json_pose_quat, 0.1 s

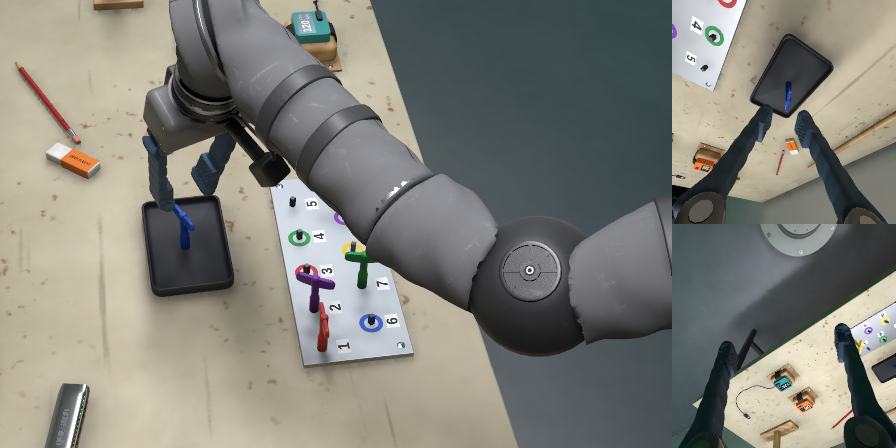R 400 -235 1036, 0 0 -100, 15 99 0, 124. L 707 49 891, 23 -22 -95, 73 68 2, 30. Camera 471 837 1678, 7 -69 -72, -99 -15 5
{"right": {"position": [0.400, -0.235, 1.036], "rotation": [0.002, -0.076, -0.997, -0.001], "gripper": 0.124}, "left": {"position": [0.707, 0.049, 0.891], "rotation": [0.150, 0.396, 0.904, -0.053], "gripper": 0.030}}

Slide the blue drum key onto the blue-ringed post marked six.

{"left": {"position": [0.710, 0.054, 0.890], "rotation": [0.159, 0.378, 0.909, -0.070]}}
